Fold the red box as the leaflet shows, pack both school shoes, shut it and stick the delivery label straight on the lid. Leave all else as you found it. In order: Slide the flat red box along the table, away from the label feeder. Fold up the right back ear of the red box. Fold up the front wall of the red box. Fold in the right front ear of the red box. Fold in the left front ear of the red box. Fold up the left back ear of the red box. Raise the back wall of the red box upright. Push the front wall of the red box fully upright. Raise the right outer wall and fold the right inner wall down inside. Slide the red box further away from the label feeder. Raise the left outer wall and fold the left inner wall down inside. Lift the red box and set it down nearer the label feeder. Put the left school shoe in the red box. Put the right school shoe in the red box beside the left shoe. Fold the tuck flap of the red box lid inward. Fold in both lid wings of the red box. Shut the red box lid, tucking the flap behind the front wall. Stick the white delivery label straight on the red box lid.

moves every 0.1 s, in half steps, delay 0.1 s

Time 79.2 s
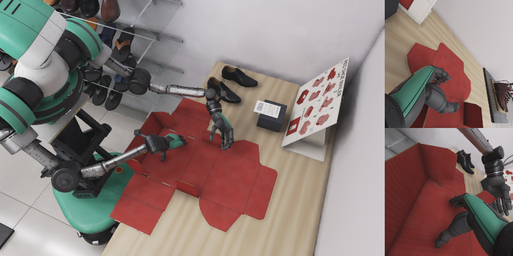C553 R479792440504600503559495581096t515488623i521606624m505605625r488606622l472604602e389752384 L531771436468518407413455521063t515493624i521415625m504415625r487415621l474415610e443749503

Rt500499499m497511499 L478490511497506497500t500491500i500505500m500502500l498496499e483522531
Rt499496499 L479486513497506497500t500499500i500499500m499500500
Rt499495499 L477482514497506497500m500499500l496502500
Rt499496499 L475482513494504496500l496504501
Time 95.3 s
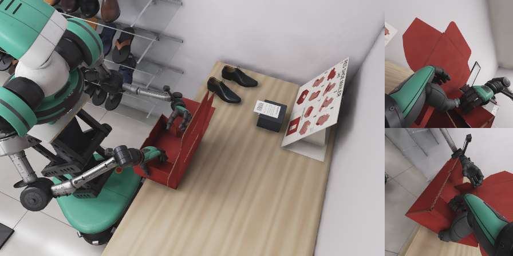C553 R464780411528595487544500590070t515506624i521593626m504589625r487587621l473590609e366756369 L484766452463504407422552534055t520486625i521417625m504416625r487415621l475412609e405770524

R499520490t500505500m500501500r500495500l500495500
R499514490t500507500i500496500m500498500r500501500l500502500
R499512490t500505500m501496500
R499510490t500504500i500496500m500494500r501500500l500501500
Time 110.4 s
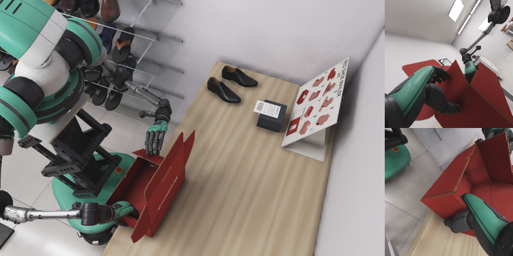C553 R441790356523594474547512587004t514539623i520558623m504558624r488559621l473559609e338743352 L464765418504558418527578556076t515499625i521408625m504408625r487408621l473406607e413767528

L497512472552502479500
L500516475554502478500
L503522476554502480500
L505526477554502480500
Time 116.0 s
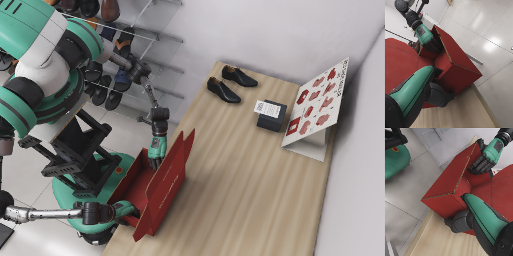C553 R441790356523594474547513588004t513541623i520559623m504560624r487560621l472558609e339743352 L470785418528595487539501592019t516464622i521430625m504430626r487431621l472435609e440752522

Lr501504499l500502500
L510500505t502478490i499517495m501514495
L510498505t502476489i499519495m501516495l501503500
L509496503t502476488r500503500
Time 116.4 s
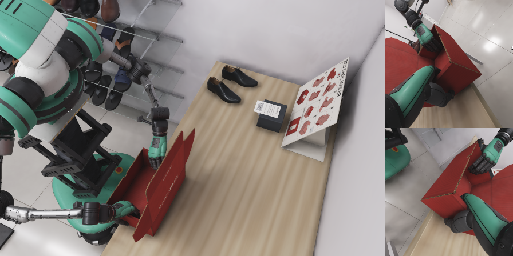C553 R441790356523594474547513588004t513541623i520559623m504560624r487560621l472558609e339743352 L471785419528595487539501592013t516461622i521433624m504433625r488433620l472435609e440752522

Lt502476488i500518494m501515494l501503500
L507496502t502476489i500516495m501514495r500502500l500503500
Lr500502500l500504499
Lr500502500
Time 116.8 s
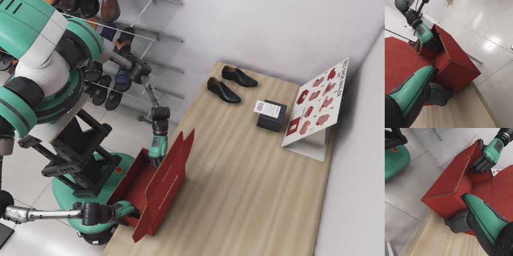C553 R441790356523594475547512588004t513541623i520559623m504560624r487560621l472558609e339743352 L471785419529595488539500592004t516458621i521439624m504438625r488436620l473437609e440751522

Lt502477488i499515494m500514494r500502500l500504499
hold
Lt501476488m500514495r500503499
L506498498t501478489i499514495m501513495
L504502494t500485493i499510497m501511496r500502500
L501508489t499489496i499507498m501509497r500501500
L499514490t499491497i500505499
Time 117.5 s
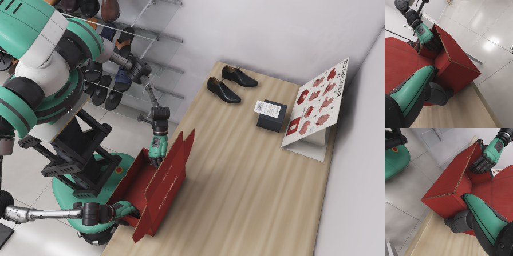C553 R441790356523594475547512588004t513541623i520559623m504559624r487560621l472558609e339743352 L471785419529595488539500592004t516459622i521440624m504439625r488438621l473438609e440751522

L499518490t499492497i500502499m500506497l500502500
L499522492t499492497i500501500m500505498
L500526494t499493497i500499500m500504498
L501528496t501493498m500502499
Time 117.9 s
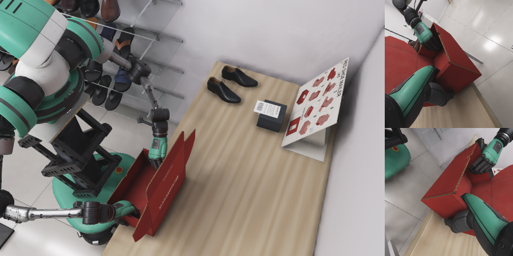C553 R441790356523594474547513587004t513541623i520559623m504559624r487560621l472558609e339743352 L471787418529595488538500592006t514462623i521442624m504442624r488438621l473440609e439752521

L501526496i500501499
L501526496t503492498m500501500
L501528496i500501500r500499500
L501532497m500502500
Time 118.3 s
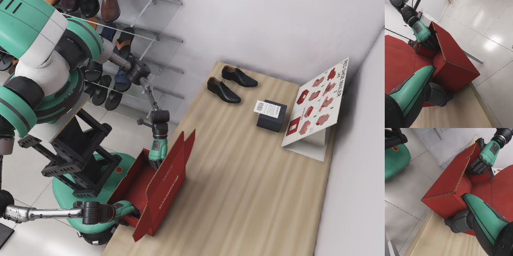C553 R441790356523594474547513587004t513541623i520559623m504559624r487560621l472558609e339743352 L471789418529595487538501592007t513463623i521442623m504442624r488438621l473441609e439753521

L501532497
L499532498
hold
hold
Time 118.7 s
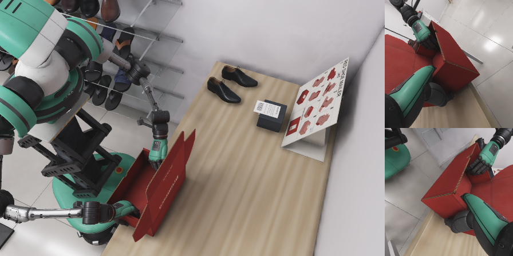C553 R441790356523594474547513587004t513541623i520559623m504559624r487560621l472558609e340743352 L471790418529595488538501592007t513464623i521442624m504442625r488437621l473441609e439753521

L501530497t503492498e484516497
Le463534485
Le444550472
Le433552463
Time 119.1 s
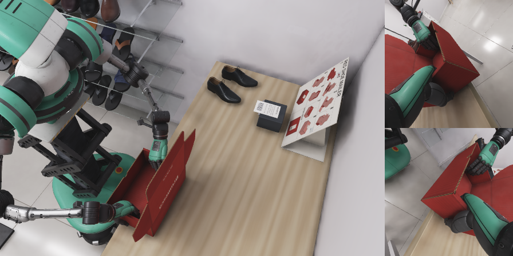C553 R441790356523594474547513587004t513541623i520559623m504559624r487560621l472558609e339743352 L471790418528595488538501592007t513464623i521442624m504443624r488437621l473441609e436755520

Le430548456
L503528497e429542452
Le430538447
Le432530447
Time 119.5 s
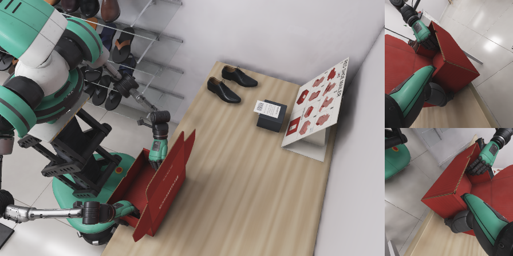C553 R441790356523594474547513587004t513541623i520559623m504559624r487560621l472558609e339743352 L471790418528595488538501592007t513464624i521442624m504443624r488437621l473441609e424764511

Le449520462
hold
hold
R497530497 L504524499
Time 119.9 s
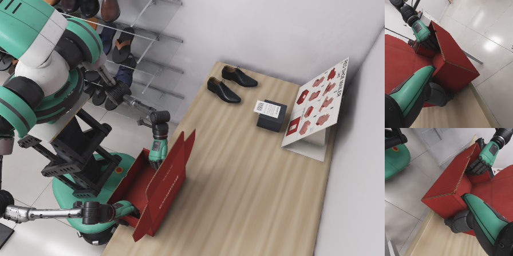C553 R441790356523594474547513587004t513541623i520559623m504559624r487560621l472558609e340743352 L471790418528595488538500592007t513464624i521442624m504443624r488437621l473441609e416767503

R497510499t506530485i501488496m501490497 L508504506t504484495i500503499m500503499e512496523
R502488506t506528486i501489497r501498500 L515484518t505476490i500508497m500505498r500501500e533488544
R516478522t505527487i500490497m501491497 L529476543499498498500m500507497e541484560
R530476539t504525488m500490496r501497499 L542474568t504477490i499511496m501511495l500502500
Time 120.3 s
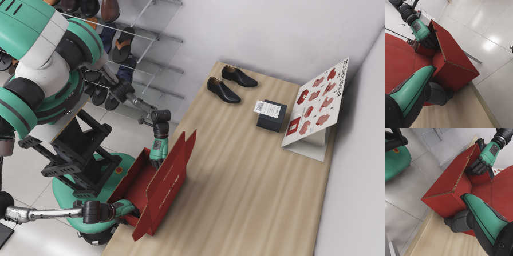C553 R442788357522594474547513587004t515542623i521560624m504561625r488560621l473558609e339743351 L472788419528595489538499592005t514461623i521442624m504441626r488438621l473439609e419766506

R537484553498500501500i499488495r500496499 L551484589497496499500t504479491r500501500
R542492556t503523489m500488495r500495498l500499500 L557494595498496501500m501512495r500502500l500504499
R545500553496500501500t504523489i500488496m501489496r500496499 L555500589498496501500t504478490m500511496l500503499
R543504547498500501500 L549504578
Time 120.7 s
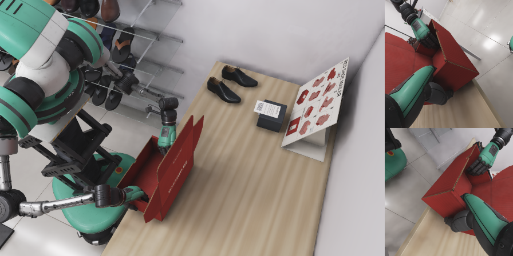C553 R450785371522594475545513588004t514543623i520562624m503562626r487562622l472560609e348746354 L481785434529595489537499593004t514459623i521440625m505439626r488437621l473438610e424764516

R537506541498500501500t504522489 L533502554
R528504533
R516502518i499488496 L506500513498498501500
hold
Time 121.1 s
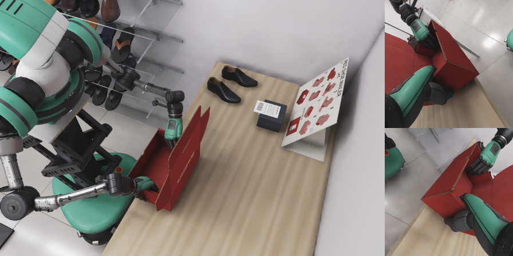C553 R458785380522594473544515588004t514542623i521561624m504561625r487561622l473559609e357749358 L486786442529595490536499593004t514460623i520441624m504440626r488438621l473439609e425763522

Ri500491497m500491497 Lt504476488i500510496m500509496l500501500
R500502500500500500500
hold
hold
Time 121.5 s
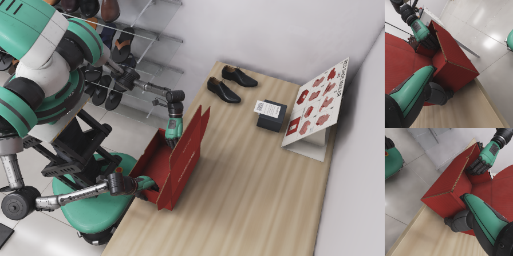C553 R458785380522594474544514589004t514541623i521561624m504561625r487561622l473559609e358750358 L486786443529595489536500593004t514460623i521442624m504441626r488439621l473439609e425763522

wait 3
B504500500
Rt504525487m501492497 B510500500
B518500500
B525500500
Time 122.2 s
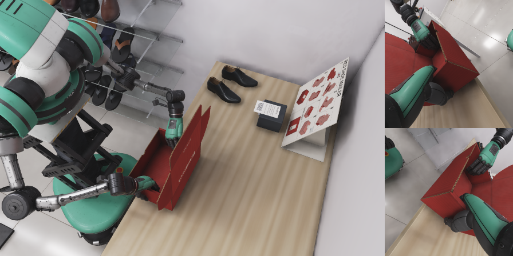C553 R459785380523594474544514589004t514541623i521561624m504561625r487560622l473559609e359750358 L487785442529595489536500593004t514460623i521442624m504441626r488439621l473439609e426763522

B531500499
R502502499 B536500499
B539500499
B542499500
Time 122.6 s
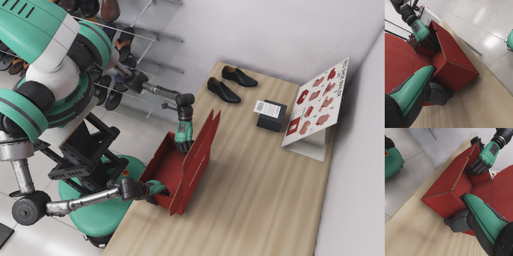C553 R470785374522594474544514589004t515541623i521561624m504561625r487560622l473559609e370750353 L498786437529595489536500593004t514460623i521442624m504441626r488439621l473439609e437763517

B542499500
B541500500
B539500499
B535500499
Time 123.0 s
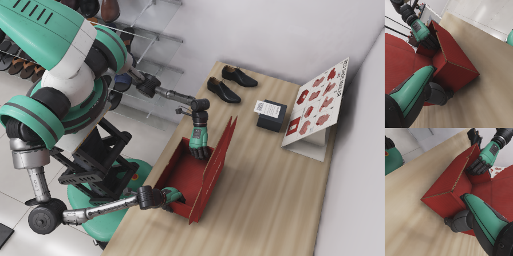C553 R485786367522594474544514589004t515541623i521561624m504561625r487560622l473559609e385750346 L514786430529595489536500593004t514460623i521442624m504441626r488439621l473439609e452763510

B530500500
B524500500
B517500500
B510500500
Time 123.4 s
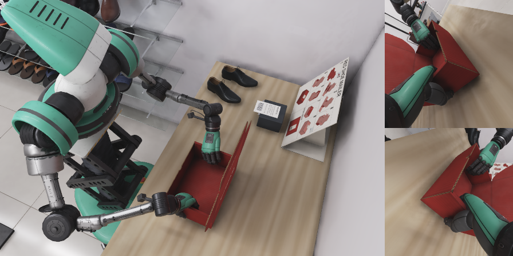C553 R497786362522594474544514589004t515541623i521561624m504561625r487560622l473559609e396750341 L525786425529595489536500593004t514460623i521442624m504441626r488439621l473439609e464763505

hold
hold
hold
hold
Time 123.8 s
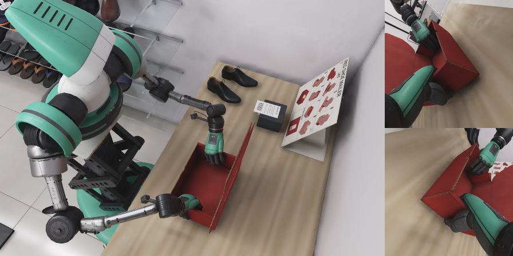C553 R499785361522594474544514589004t515541623i521561624m504561625r487560622l473559609e399750340 L527786424529595489536500593004t514460623i521442624m504441626r488439621l473439609e466763504

hold
R499508498500500500500 L499510498500500500500t505475488i499509497m501508497
R497516499 L497518497
R497520499 L496522495
